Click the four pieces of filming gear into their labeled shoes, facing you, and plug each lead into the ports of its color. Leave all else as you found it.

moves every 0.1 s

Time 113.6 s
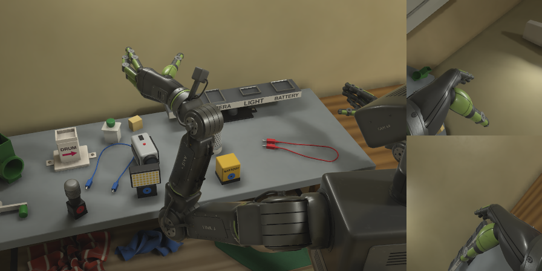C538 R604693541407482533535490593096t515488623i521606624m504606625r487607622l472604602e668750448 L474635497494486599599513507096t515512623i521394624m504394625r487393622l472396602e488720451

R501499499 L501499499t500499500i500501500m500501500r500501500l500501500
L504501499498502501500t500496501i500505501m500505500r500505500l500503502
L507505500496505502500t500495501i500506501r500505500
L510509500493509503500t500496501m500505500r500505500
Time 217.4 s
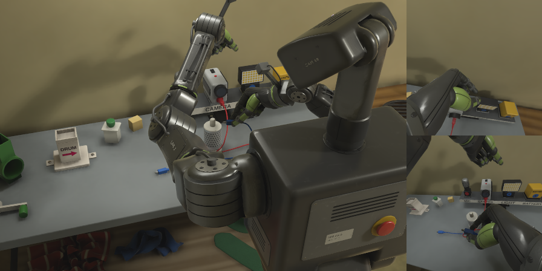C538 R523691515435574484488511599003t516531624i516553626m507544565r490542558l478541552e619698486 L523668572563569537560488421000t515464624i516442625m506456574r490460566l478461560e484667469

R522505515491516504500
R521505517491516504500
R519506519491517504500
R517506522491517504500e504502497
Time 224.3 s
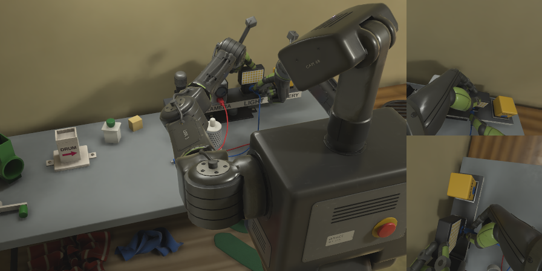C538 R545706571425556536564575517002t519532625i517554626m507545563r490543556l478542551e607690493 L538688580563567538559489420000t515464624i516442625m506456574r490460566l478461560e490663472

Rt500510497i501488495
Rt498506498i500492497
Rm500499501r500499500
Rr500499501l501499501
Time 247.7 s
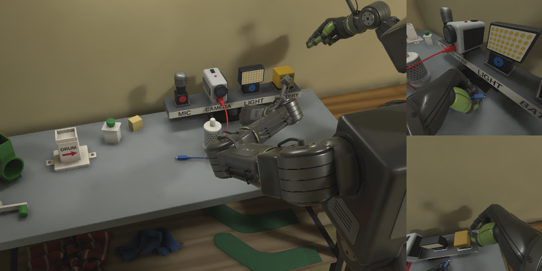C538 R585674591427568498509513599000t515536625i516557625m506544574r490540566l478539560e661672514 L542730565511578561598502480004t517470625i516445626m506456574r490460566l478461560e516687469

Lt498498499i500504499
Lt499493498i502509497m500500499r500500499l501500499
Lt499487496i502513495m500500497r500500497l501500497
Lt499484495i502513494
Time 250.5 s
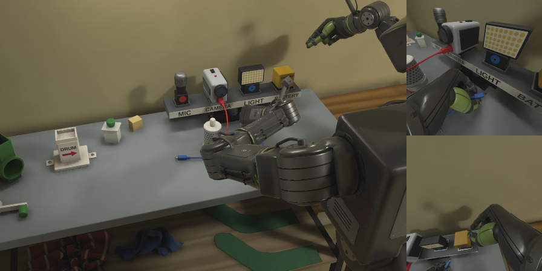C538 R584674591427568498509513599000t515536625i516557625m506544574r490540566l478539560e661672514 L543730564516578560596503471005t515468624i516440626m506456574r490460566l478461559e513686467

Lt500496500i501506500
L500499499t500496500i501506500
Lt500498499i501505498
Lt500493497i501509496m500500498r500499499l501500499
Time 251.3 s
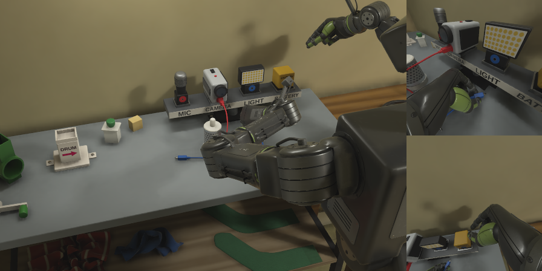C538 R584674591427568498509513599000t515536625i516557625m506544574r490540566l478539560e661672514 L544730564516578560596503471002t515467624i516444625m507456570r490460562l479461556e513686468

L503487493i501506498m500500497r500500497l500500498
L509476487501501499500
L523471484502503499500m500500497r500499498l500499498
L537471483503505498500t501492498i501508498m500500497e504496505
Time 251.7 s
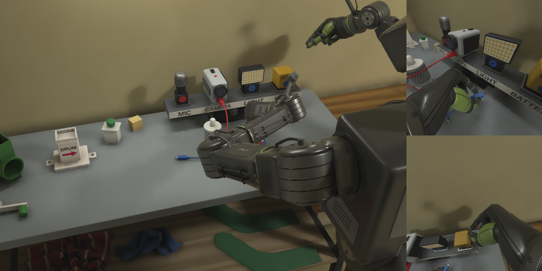C538 R584674591427568498509513599000t515536625i516557625m506544574r490540566l478539560e661672514 L548722560518577561595503469002t515467624i516444625m507456567r490460559l479460554e511685467

L544472483504505497500t501491498i501509497m500500497r500499498l500499498e508496507
L546474483504506497500t502490497i502511496m500500497e513498508
L546476483504506498500t501488496i502512495r499499498l500499498e516499509
L546475483504506498500t502489497i502510497
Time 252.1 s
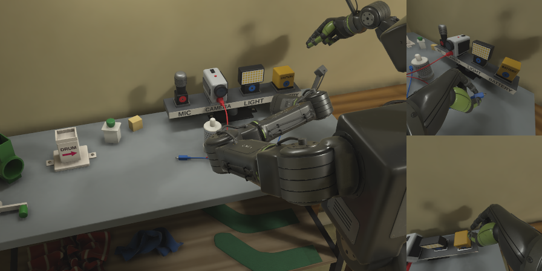C538 R584674591427568498509513599000t515536625i516557625m506544574r490540566l478539560e661672514 L568710553526573563592501461002t515466624i516444625m507455563r490459557l478459552e516684470

L545475483503506497500t501494498i501505498r499499499
L545474483504506497500m500500501r500499500l501500500
L545475483504506497500r500499501l501500501e523495511
L545475483504506497500e525493512
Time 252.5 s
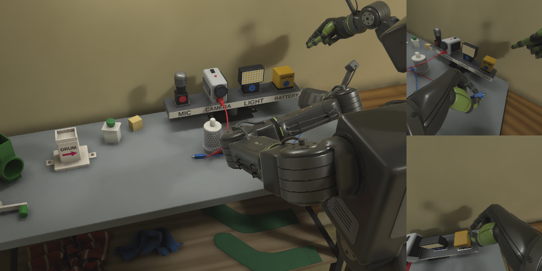C538 R585674591427568498509513599000t515536625i516557625m506544574r490540566l478539560e661672514 L588700546534568565588500453002t515466624i516443625m507456564r490458557l479458551e525683475

L545474483504506497500e528494511
L545475484504506497500e528488512
L543475493503505496500e525472517
L536478504502503494500e521463518
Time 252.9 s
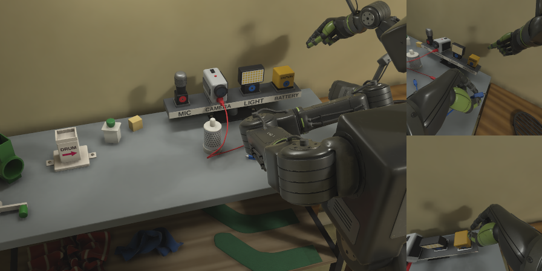C538 R585674591427568498509513599000t515536625i516557625m506544574r490540566l478539560e661672514 L608689541543563565584499446002t515466624i516443625m507455564r490457557l479458552e537676481

L513489521499497492500i501507498m500500501e508466513
L489501533496492489500e497477507
L475508534494489488500t501492498i501508497e491490502
L472509527494488487500t501490498i501510497m500500499r500500499e490495500
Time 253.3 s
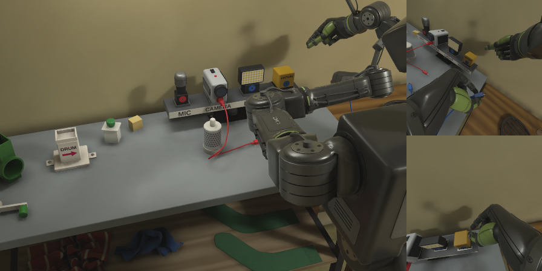C538 R585674592427568498509513599000t515536625i516557625m506544574r490540566l478539560e661672514 L608688553545560567588484455002t515466624i516444625m507456565r490457557l479458552e538666484

L473509521494488487500t501492498i501508498m500500498l500500499e491499499
R499499498 L474509519493487487500t501494498i501506498m500500499e492498499
R493506498 L475510517493487487500l500501500e494497500
R484513498 L475509516494487487500m500500501r500500501e495498500
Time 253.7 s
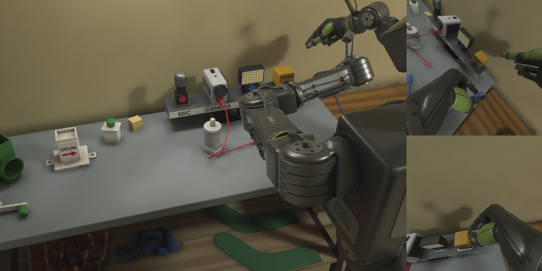C538 R583675591427568498509513599000t515536625i516557625m506544574r490540566l478539560e660673513 L597693562543558569589463475002t515467624i516444625m507455564r490458557l478459551e534665484

R475522498 L475510515494488488500l500500501e494496500
R470526497 L474510516493488488500e495495500
R471527497 L475509515493488487500i501507498e498500500
R477524497501500500500 L476509514494487487500t501494499i501506499
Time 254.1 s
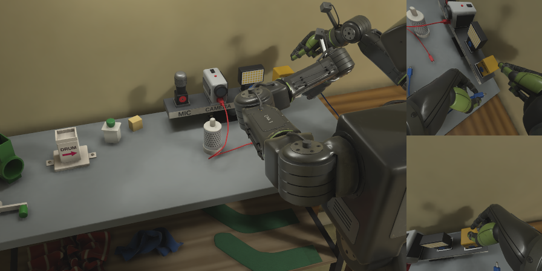C538 R572686591427568498509513599000t515536625i516557625m506544574r490540566l478539560e653677512 L586698569541557572583445496002t516466624i516443625m507455564r490458558l478459552e532664484

R487520498 L476510512494487487500m500500501
R495517499 L476509509494488488500i501506498
R498514499 L477509500493488488500e497512496
R499512499 L478510492494488488500e496522493
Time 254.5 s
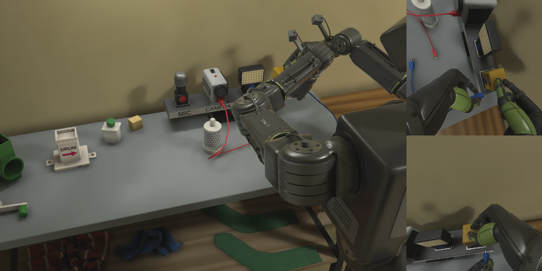C538 R569694591427568498509512599000t515536625i516557625m506544574r490540566l478539560e650680511 L577701574538556573573433514002t516467624i516444626m507455565r490458558l478459552e531668483

R500510499 L481510493496491491500e497519494
R499513499i499502501 L486509499497494495500
Rt499500500i499503501 L492505502
R499512498i499506502
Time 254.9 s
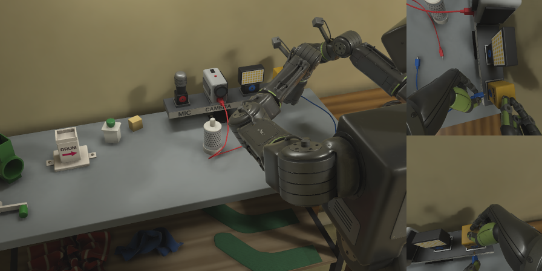C538 R569695592426567500509511599000t516535625i517553624m506544574r490540566l478539560e650680511 L570706572536557574562426526002t516466624i516443626m507455565r490458558l478459552e530673481

Ri498507502 L499500500
Ri498508502
Rt498501499i498509502
Ri497510502
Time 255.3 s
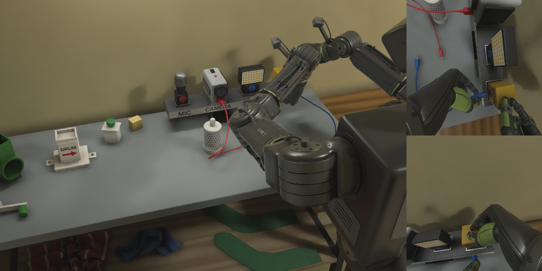C538 R569695592426567500509511599000t516535625i517553624m506544574r490540566l478539560e650681511 L570706572536557574562426526002t516466624i516443626m507455565r490458558l478459552e530673481

Rt497501499i497511502
Ri497511503
Rt498502499i498507502
Rt500508498i500498500m500500498r500500499l501500499 L499499501
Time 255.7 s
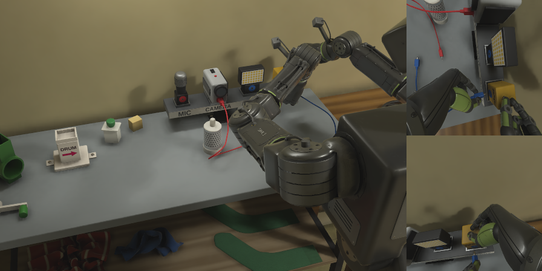C538 R569695592426567500509511599000t516536624i517554624m506544574r490540566l478539560e650681511 L570706572536557574562426526002t516466624i516443626m507455565r490458558l478459552e530673481

Rt501515495i502491496m500500497r500500497l501500497 L499500505501499499500
Rt501518493i502487494m500500497 L498501508
Rt500513495i501490496m500500497r500500497l501500497 L498500508
Rm500500497r500500497 L498499508e505492504
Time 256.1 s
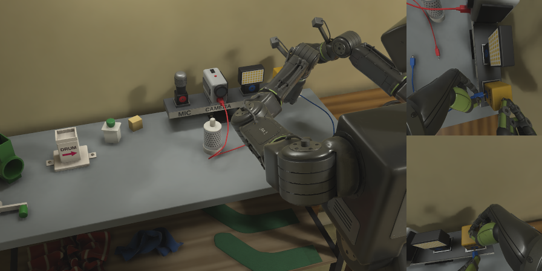C538 R569695592426567500509511599000t517542622i517552623m506544571r490540563l479539557e650680511 L570707576536556575561425526002t515466624i516443626m507455565r490458558l478459552e532672482

Ri502490496m500500497r500500497l501500498
Rt500511496i502491496m500500497r500500497l500500498 L498498502t502492498i501508498m500500499l501500500
Rt500508497i501492497m500500497l500500498 Lt502491497i501509497r500500499
Rt499507498i500494498m500500497r500501497l500500498 Lt503490497i502511496m500500498l500500499
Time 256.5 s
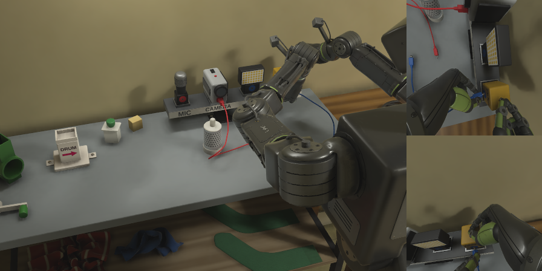C538 R569695592426567500509511599000t517542622i518552623m506544567r490540559l479539554e650681511 L570706577536556575561425526001t515466624i516443626m507455565r490458558l478459552e532671482

Rm500500497l500501498 Lt503489496i502512495
Rt499506498m500500497 Lt503487496i502513495r500499499
Rt499505498i500496499m500501498r499501499l500501499 Li502514495
Rt499502499i500499500l500501499 Lt503483494i503517493
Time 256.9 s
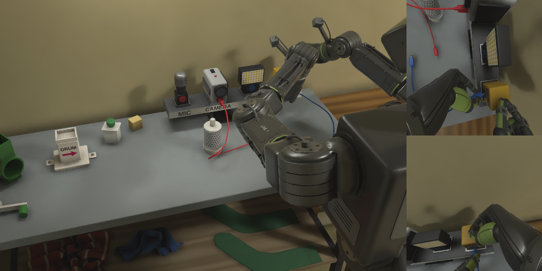C538 R569695592426567500509511599000t517542623i517552623m507544563r490541557l479540552e650681511 L570706577536556575561425526001t515465624i516444625m507455563r490457556l478459551e532671482

Rt499501500r499502500l500501500 L500499501t504472488i505528486
Rt499500500i500501501m500500502r500501501 L500498502500499500500t505466483i507534480e501494501
Rm500499503r500500502l500500502 L500498503e501490503
Rt498499500i499502501m500499503r500499502 L499498504i507535480e501491502
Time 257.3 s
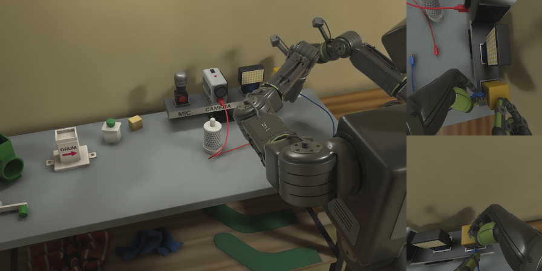C538 R569695592426567500509511599000t517540623i517552624m507545565r490542558l478541552e650681511 L570706577535556575561426527000t515464623i516444625m507455563r490457556l478459551e532669483

Rt498499500i499503501m500499503r500499503l501499503 L499498505501500500500t506467483e502493502
Rt499498500m500500503 L498498506e502493502
Ri499503501m500500503r500500503l501499502 L499498507e504493503
Rt499499500m500500503l500500502 L498497508e505493503
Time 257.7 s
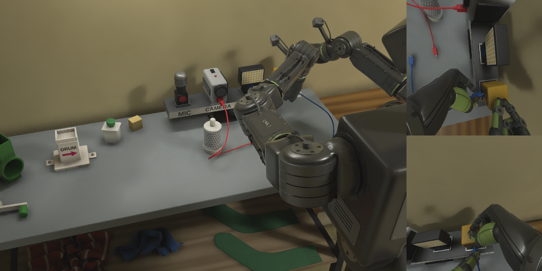C538 R569695592426567500509510599000t517539623i517553624m507544569r490541561l479540555e650681511 L570706578535556575561426527000t514463623i516443626m507455563r490457556l478459551e533666484

Rt499503500i499499500m500500501r500500501l500500501 L498498510e506492503
Rt499506499i500496499m500500498r500500498l500501498 L498497511e506491503
Rt500506498m500500497 L498497512t506469484i508537478
Rt500503499i500497499m500500497r500500497 L498497512
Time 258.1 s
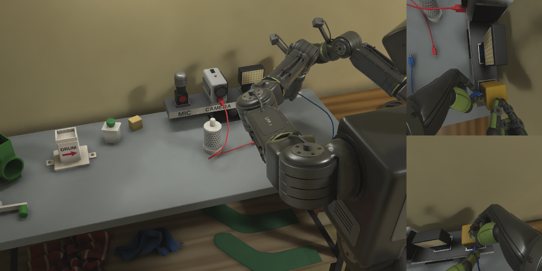C538 R569695591426567500510510599000t516541623i517554624m507544568r490541560l478541554e650681511 L569706579535557575561426528000t512461622i516442626m507455563r490457556l478459551e534664484

Rt499500500i500499500m500500497r500501498l500500498 L499499507
Rt499499500i499501500m500500499l501500499 L500501502
Rt499498501m500500501r500500501l501500501 L500501499
Rt499497501i499502501m500500503r500499502l501499502 L500501497e497508497
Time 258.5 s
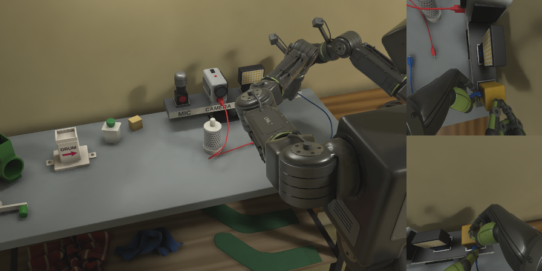C538 R569695592426567500509511599000t516540623i517553624m507544566r490542559l479541553e650681511 L569706579535556575561426527000t513462622i516442626m507455563r490457556l478459551e533664484

Ri499503501m500500503r500499503l500499503 Le500508498
Rm500500503
Rr500500502
Rm500500502l500500501 L500500499
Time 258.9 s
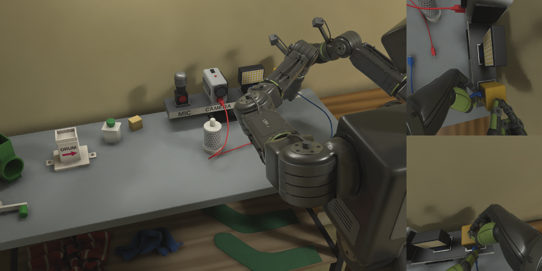C538 R569695592426567500509511599000t517540624i517552623m507544570r490541562l478540556e650681511 L569706579535556576561426527000t514462623i516442626m507455563r490457556l478459551e533666484

Rt498498501i499504502r500500502 Lt505468484i508537479
Rl501500501
hold
Rm500500501
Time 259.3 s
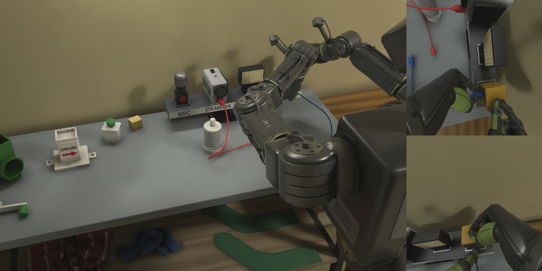C538 R569695592426567500509511599000t517540624i517552624m507544571r490541564l479540557e650681511 L569706579535556576561426527000t514463623i516442626m507455563r490457556l478459551e532666484

hold
Rt498497500l500500501
hold
Ri499505501
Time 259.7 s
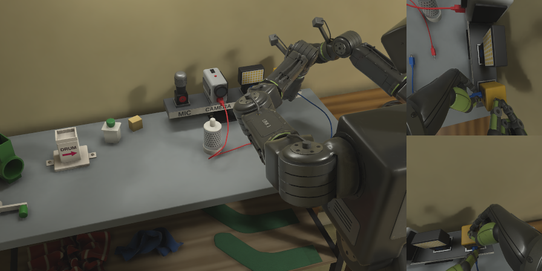C538 R569695592426567500509511599000t517538624i517552624m507544572r490541564l479539558e650681511 L569706579535556576561426527000t514463623i516443626m507455563r490457556l478459551e532666484

Lt502479492i504523490
Lt500496499i500504499
Rt498501500i499502501 Lt500502500i499498500
Rt499505499i500498500m500500498r500500498l500500498 Lt500503500i499497500
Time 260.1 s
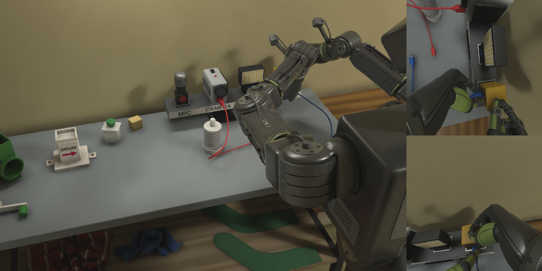C538 R569695592426567500509511599000t517539624i517552624m507544572r490541564l479539558e650681511 L569706579535556576561425527002t514465623i516440626m507455563r490457556l478459551e532666484

Rt499509497i500494498m500500497r500500497 Lt500507500i499492499m500500502r500501501l500501501
Rt499507498i500496499m500500497l501500498 Lt501516501i499485499m500501505r500501502l501501504
Rt499503499i500499500m500500497r500500497l501501498 Lt501512501i499488499m500501504r500503504l501501503
Rt499501500i500501501m500500497l501501498 Li500495500m500502505r500502506l501502503
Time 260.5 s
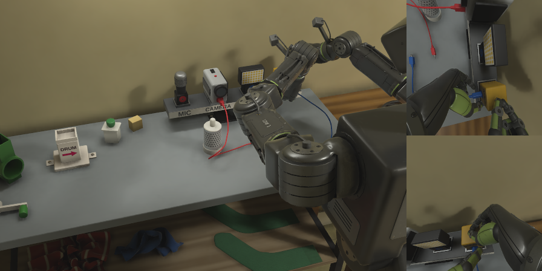C538 R569695592426567500509511599000t517540623i517552624m507544569r490541561l479540556e650681511 L569706579535556575561425527020t514477624i515428625m507456567r490459559l478460554e532666484

Rt498500500i499502501r500501498l500501498 Lm499500506r500500504l501502503
Rt498499500i499503501r500501500 Lr500500504
Rt498499500i499504501m500500502r500500501l500500501 Lm500499503l500500502
Rt498498500m500500503r500499502l500499502 Lr500500502
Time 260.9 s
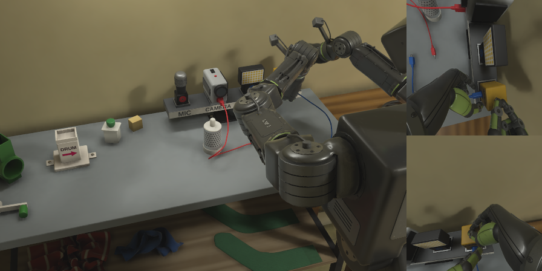C538 R569695592426567500509511599000t517540623i517552624m507544568r490541560l479541555e650681511 L569706579535556576561425527022t515479624i515427625m506457573r490460565l479462558e532666484

Rm500500503r500499502l500499502 L498497497m500500501r500500502l500500501
Rm500500502r500500502l500499502 L497495492l500500501e495507497
R499506496t498501500i499502501 L494493487500502501500e489511494
R498495496t499504499i500499500m500500499r499501499l500500499 L490492481501505503500l500499501e480511492
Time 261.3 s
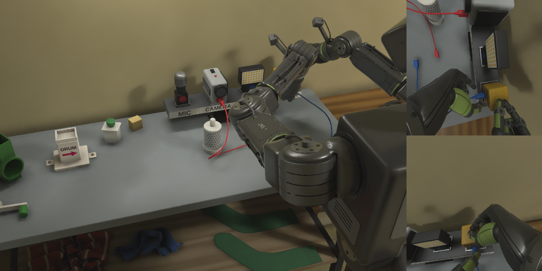C538 R569695592426568499509511599000t516539623i517553624m507544570r490541562l478539557e650681511 L568704575536556575563426525022t515479624i515427625m506457574r490460566l478462559e530669482

R501484495m500500497r499500497l501501498 L488493479502509505500
R509473492501498499500t499496501i499505501m500500503r500499503l501500502 L487496483502513508500
R522471488503496498500m499500505r500499505l500499504 L488499487502515510500
R536477483504494498500i499504501l500499504 L490500490503516510500
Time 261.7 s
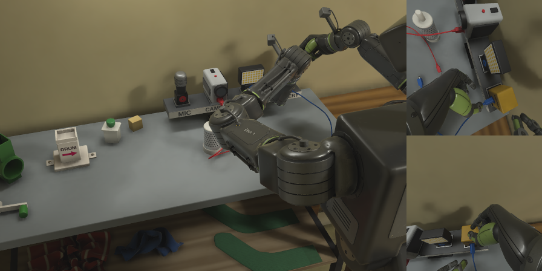C538 R575686588428570498506509599000t515537624i516557625m506544573r490540565l479539559e655679512 L563704568543558569574434510022t515479624i515427625m506457574r490460566l478461559e519671478

R545482480505492497500m500500502 L490501492503516510500
R548484479505491497500 L489502494502516510500
R544485480505492497500e543497490 L489503494502515510500
R535488483504493497500 L489502494502515509500
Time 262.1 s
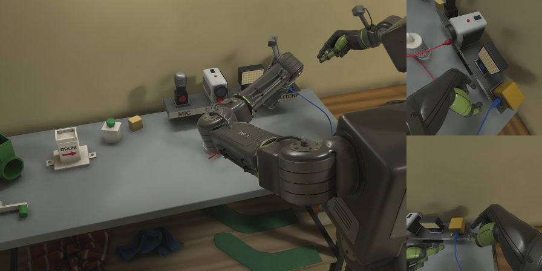C538 R594679580432573496495501600000t515536624i516558625m506544574r490540566l478539560e674679508 L559705565549563560583446489022t515479624i515427625m506457574r490460566l478461559e511671474

R523491488502495498500 L489502493502516509500
R510495494 L489502493503516510500e483495492
R502498498500499500500 L489502493503516510500
L489502493503516509500
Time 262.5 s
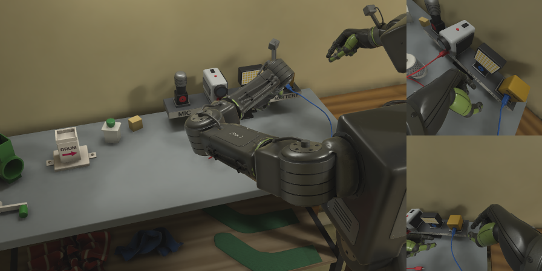C538 R599678578433574494492500600000t515536624i516558625m506544574r490540566l478539560e680679506 L554707563553568550585459467022t515479624i515427625m506457574r490460566l478461559e504670470

R500499499 L489502493502516509500
L490503492502516510500
L491503491503516510500
L491503490503515510500
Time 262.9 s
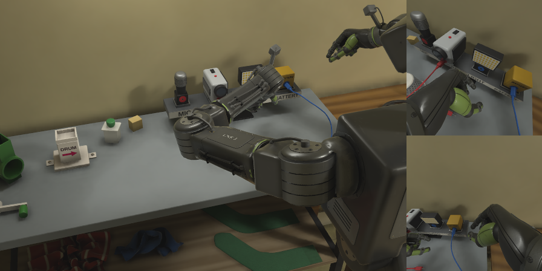C538 R599678578433574494492500600000t515536624i516558625m506544574r490540566l478539560e680679506 L550709559553575540579473446022t515479624i515427625m506457574r490460566l478461559e498669466

L490504490502515510500
L490504490502516510500
L491505488503516509500e487495489
L492506487503516509500e486495487
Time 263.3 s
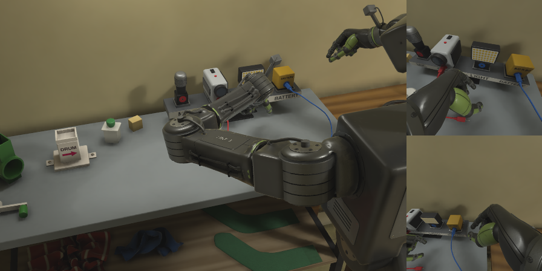C538 R599678578433574494492500600000t515536624i516558625m506544574r490540566l478539560e680679506 L546711554550581531567486427022t515479624i515427625m506457574r490460566l478461559e492667461

L492506485503516509500e487494488
L492507484502515510500e488495488
L493509481502515510500
L494512478502516510500
